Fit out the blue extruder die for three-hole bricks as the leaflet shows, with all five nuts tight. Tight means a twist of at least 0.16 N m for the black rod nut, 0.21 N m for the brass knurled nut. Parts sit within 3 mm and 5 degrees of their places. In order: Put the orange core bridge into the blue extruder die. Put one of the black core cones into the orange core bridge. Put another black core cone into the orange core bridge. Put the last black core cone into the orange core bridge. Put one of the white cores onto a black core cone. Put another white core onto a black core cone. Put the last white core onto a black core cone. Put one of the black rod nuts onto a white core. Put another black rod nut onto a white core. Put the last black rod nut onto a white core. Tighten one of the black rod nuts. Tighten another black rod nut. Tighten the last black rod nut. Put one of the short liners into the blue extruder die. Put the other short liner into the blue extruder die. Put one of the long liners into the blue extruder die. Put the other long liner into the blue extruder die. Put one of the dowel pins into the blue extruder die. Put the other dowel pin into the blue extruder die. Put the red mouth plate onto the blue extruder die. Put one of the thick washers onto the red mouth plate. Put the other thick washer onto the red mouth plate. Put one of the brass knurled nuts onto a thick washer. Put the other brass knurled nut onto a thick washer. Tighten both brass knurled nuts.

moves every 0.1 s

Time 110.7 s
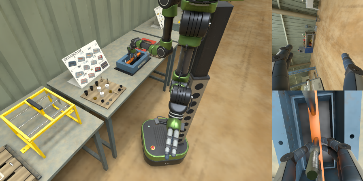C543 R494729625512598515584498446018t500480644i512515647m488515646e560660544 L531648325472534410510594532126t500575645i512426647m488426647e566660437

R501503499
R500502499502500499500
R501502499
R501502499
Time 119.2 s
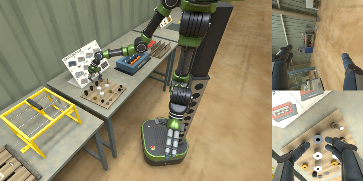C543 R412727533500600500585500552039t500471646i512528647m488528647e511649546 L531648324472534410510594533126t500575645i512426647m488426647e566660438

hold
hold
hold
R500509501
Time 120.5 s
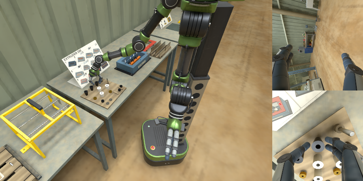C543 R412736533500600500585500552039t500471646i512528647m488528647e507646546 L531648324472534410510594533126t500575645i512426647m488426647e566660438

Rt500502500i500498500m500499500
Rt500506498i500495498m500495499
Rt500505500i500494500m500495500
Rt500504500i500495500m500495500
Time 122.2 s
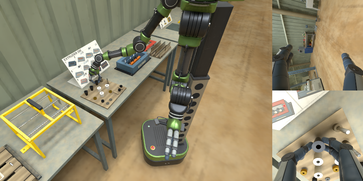C543 R412731533500600500586500552020t500481645i512518646m488518646e509647546 L531648324472534410510594533126t500575645i512426647m488426647e566660438

R518456521500507500500
R528458533500509500500t500509497i500492497m500493498
R535464542500511500500t500510497i500491497m500492498
R540471548500511500500t500511496i500490497m500491498
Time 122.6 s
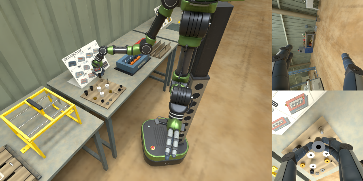C543 R421718544499600500591501542019t500482645i512518646m488518646e522654549 L531648324472534410510594533126t500575645i512426647m488426647e566660438

R541476550500511499500m500491497
R542480551500511499500
R542482551500511499500
R543485552500511499500
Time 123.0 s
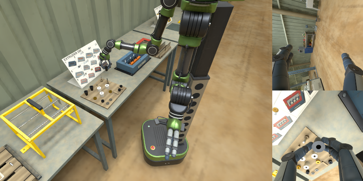C543 R435711561500600499595501530019t500482645i512518646m488518646e536658552 L531648324472534410510594533126t500575645i512426647m488426647e566660438

R544486552500511500500
R544487552500511500500
R544488552501511500500
R544490553501511499500
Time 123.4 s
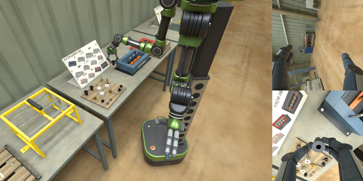C543 R450707578499600499598501518019t500482645i512518646m488518646e547660552 L531648324472534410510594533126t500575645i512426647m488426647e566660438

R543491553501510499500
R543493553500510499500
R544494553500511499500
R544495553501511500500
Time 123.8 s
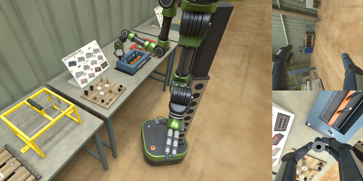C543 R465705596500600499600500505019t500482645i512518646m488518646e553660550 L531648324472534410510594533126t500575645i512426647m488426647e566660437

R545497553501511500500
R544498553501511500500
R544499553500511499500
R544500553500511499500
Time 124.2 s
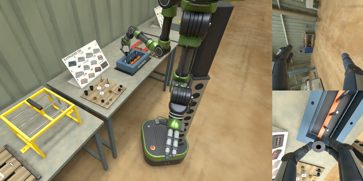C543 R478704611499600499600501494019t500482645i512518646m488518646e555660549 L531648324472534410510594533126t500575645i512426647m488426647e566660437

R544501554501511499500
R544502554501510499500
R543502553501510499500
R541502550501510500500
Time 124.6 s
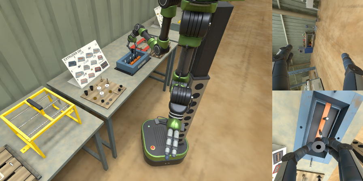C543 R494705631500600499598500481019t500482645i512518646m488518646e554660552 L531648324472534410510594533126t500575645i512426647m488426647e566660437

R537502544501509500500
R528504534501507500500
R520506523500505499500
R511505513
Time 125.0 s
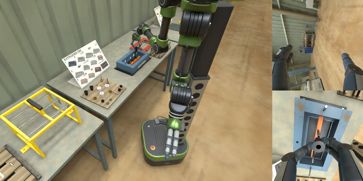C543 R503707642500600500596500473019t500482645i512518646m488518646e553660557 L531648324472534410510594532126t500575645i512426647m488426647e566660437

hold
hold
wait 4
R501499499
hold
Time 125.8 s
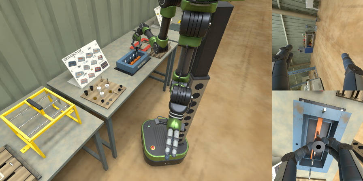C543 R504707642500600500596500472019t500482645i512518646m488518646e552660558 L531648324472534410510594533126t500575645i512426647m488426647e566660437

hold
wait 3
R501505500501500500500
R500511500501500499500
R500520499
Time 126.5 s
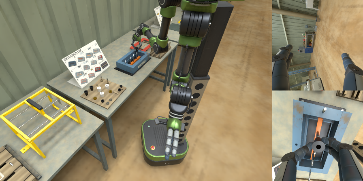C543 R504708642500600500596500472019t500482645i512518646m488518646e552660558 L531648324472534410510594533126t500575645i512426647m488426647e566660437

R500526500501500499500
R501531499
R501533500
R502533500
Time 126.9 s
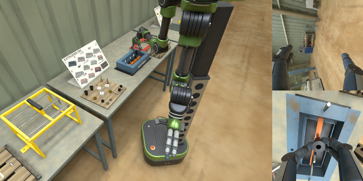C543 R504717642502600501596499472019t500482645i512518646m488518646e552660557 L531648324472534410510594533126t500575645i512426647m488426647e566660437

R502531500
R501527500
R501523499
R501517499
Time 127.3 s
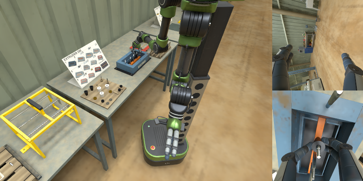C543 R504729642502600501596499472019t500482645i512518646m488518646e552660558 L531648324472534410510594533126t500575645i512426647m488426647e566660437

R501512499
R501507499
hold
hold
